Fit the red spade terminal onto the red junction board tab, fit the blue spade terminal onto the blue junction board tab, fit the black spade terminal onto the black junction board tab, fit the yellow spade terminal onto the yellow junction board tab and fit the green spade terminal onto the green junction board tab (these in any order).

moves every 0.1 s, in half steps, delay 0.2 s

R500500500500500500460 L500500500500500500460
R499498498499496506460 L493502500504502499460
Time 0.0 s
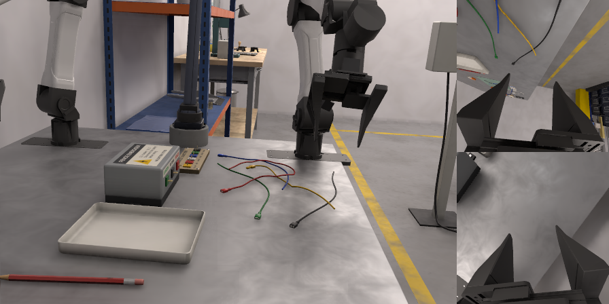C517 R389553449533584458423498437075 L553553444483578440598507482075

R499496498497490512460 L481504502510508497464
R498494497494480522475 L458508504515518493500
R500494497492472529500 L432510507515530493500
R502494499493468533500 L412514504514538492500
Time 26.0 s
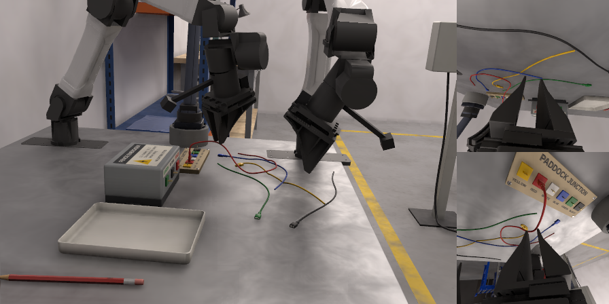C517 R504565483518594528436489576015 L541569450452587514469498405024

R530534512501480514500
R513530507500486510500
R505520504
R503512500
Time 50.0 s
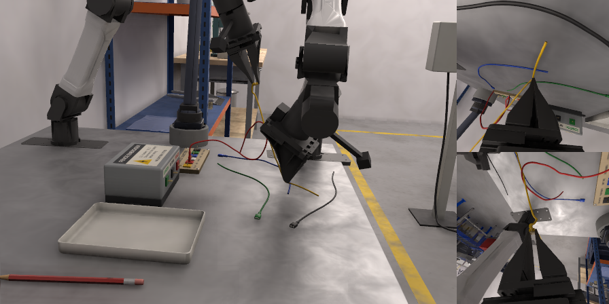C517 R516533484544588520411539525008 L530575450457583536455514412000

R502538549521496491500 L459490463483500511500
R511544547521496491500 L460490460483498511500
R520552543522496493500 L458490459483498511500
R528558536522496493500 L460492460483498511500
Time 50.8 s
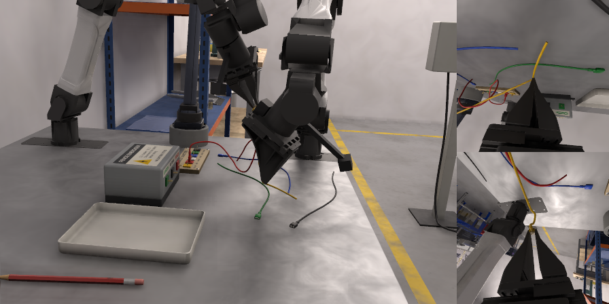C517 R520548494550577539414540532008 L518573442448582524455498411000

R510520510 L487494480
R505510509507498500500 L491494482491500502500
hold
hold
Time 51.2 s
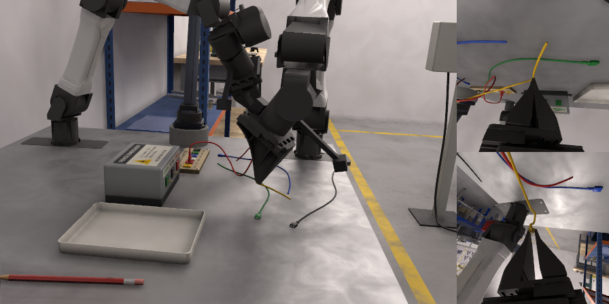C517 R522552494551575542414540533008 L516572440447582522455495411000

L496496488494500502500
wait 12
R500502503503500500500 L498498494497500500520
R500500500500500500500 L500498500500500500500
R501500502
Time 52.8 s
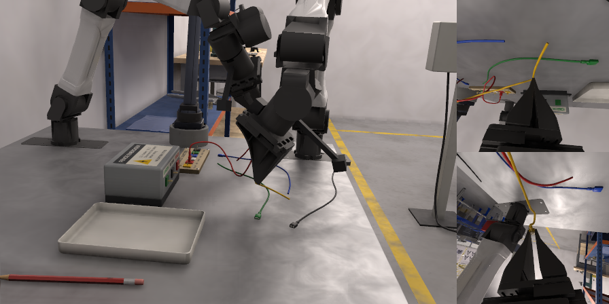C517 R522552494551575542414540533008 L516572440447582522455495411009

L500494500
L499476498
L498456497
L496448495496500501500
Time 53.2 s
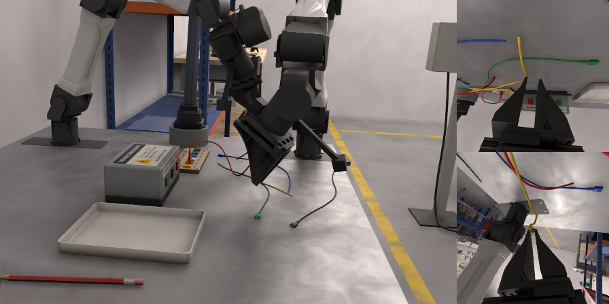C517 R522552494551575542414540533008 L516571440447582522456495410020

L499454496
hold
L500486500
hold
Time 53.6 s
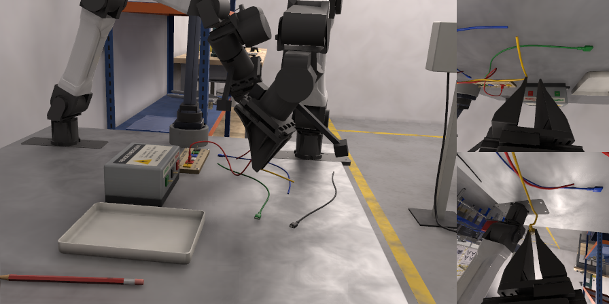C517 R522552494551575542414540533008 L516564440446582521456494410020

hold
R490496500505504504500 L500496497500500500500
R482494499512512506500 L502498499
R480490500519520511500 L500500500
R480488497527526515500
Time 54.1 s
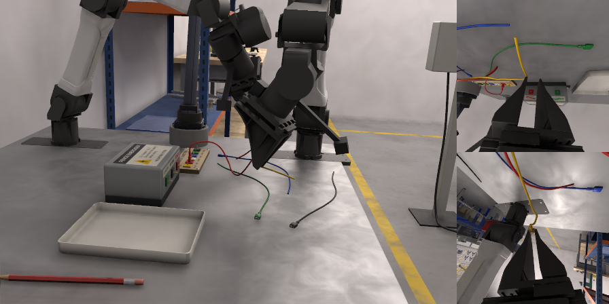C517 R521552494550575543414537536008 L516564440446582521456494410020

R482486496529530518500
R484484495531532517500
R484488492531532517500
R481494492532532518500
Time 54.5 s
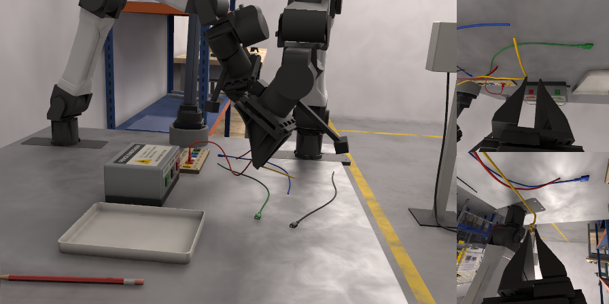C517 R518550493551573546419522554008 L516564440446582521456494410020

R481494489532532518500
R482492486532534518500
R484488482532534518500
R483488481532534518500
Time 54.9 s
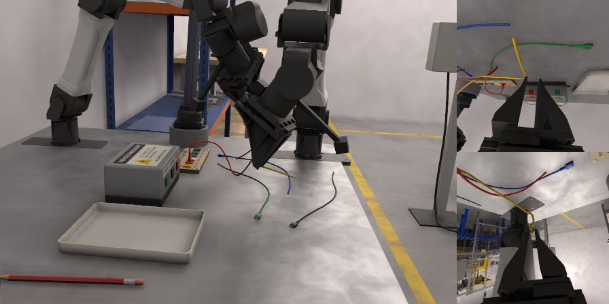C517 R515549492552571548428506569008 L516564440446582521456494410020

R483488478531532517500
R482490476531532517500
R482490473531534517500
R482490471531534517500
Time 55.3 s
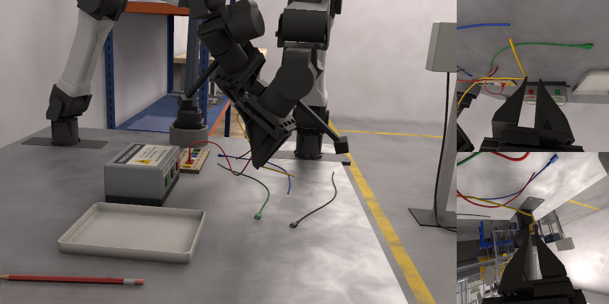C517 R512548488554568550443486581008 L516564440446582521456494410020

R483490468531536517500
R483490465531534517500 L504500499500498500520
R483490465531534517500 L520492497495492496500
R483490465532534516500 L538484496489484496500
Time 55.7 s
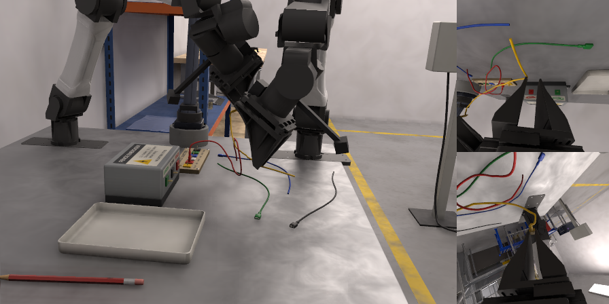C517 R509546482558565550466464587008 L516564440446582521456494410033

R482488463532534516500 L556472497482474493500
R482488463531534514500 L561464501478466491500
R484488462531534514500 L553460510474464489500
R482490463534534514500 L535458523471464489500
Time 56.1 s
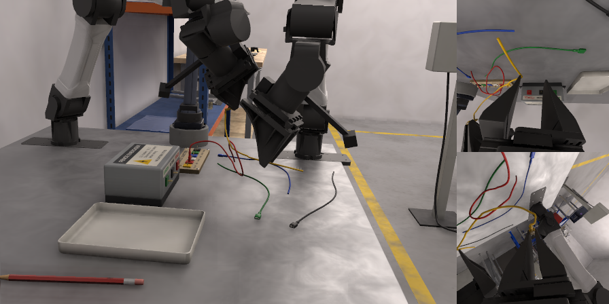C517 R506544477561562549484449584008 L522561439447584510465489407040

R485490464534534514500 L520458535473464491500
R485490464535534513500 L504456548473462491500
R485490464535532513500 L488454560473462491500
R486490465535532513500 L475452572471462489500
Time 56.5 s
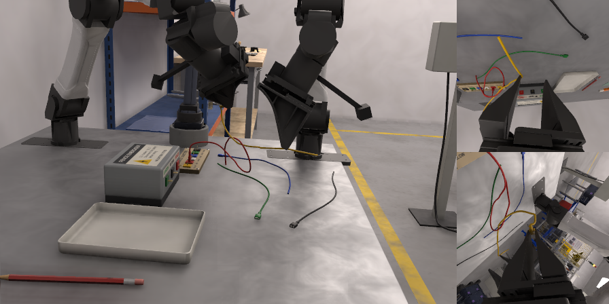C517 R503542470567558547508432573008 L528553444454587483486474404040

R487490467535530513500 L465454582471462489500
R488490469535530513500 L457456588473462491500
R490490470537530512500 L451458588471462492500
R491492472537530512500 L448460583471462492500
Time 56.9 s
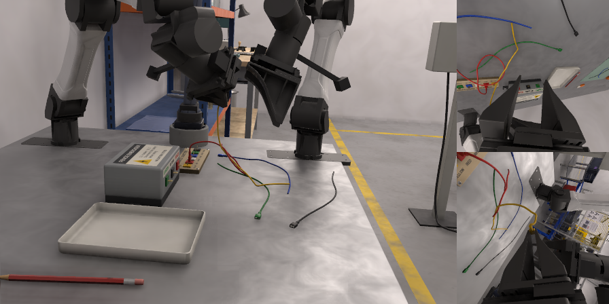C517 R501541465570554546523421557008 L523545456464586463502461408040

R493494475539528511500 L448460577471464492500
R495496476540526512500 L447458569470464493500
R495498481540524512500 L453464557468464494500
R496500485543524513500 L457472543467464493500
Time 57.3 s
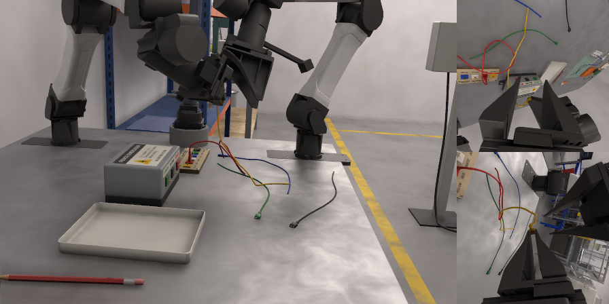C517 R500539460574550545537414534008 L514539470479579443519446418040

R499500488543522513500 L465482527467464493500
R500500493543522513500 L470490510470464493500
R502502496543520513500 L481496495472466494500
R504504502544518514500 L486498485476470495500
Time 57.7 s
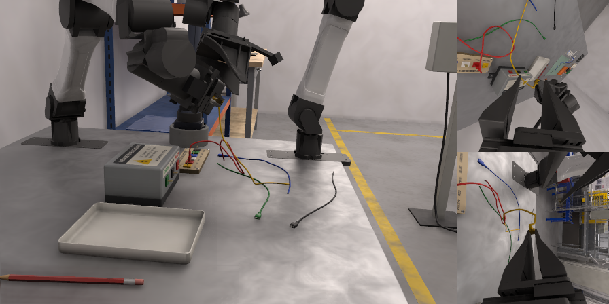C517 R499539458577545546547412508008 L507535476496568426533431435040

R506504505540514512500 L489500483480476497500
R507502510536512510500 L492502483486482498500
R507502510526508508500
R510504513519504505500
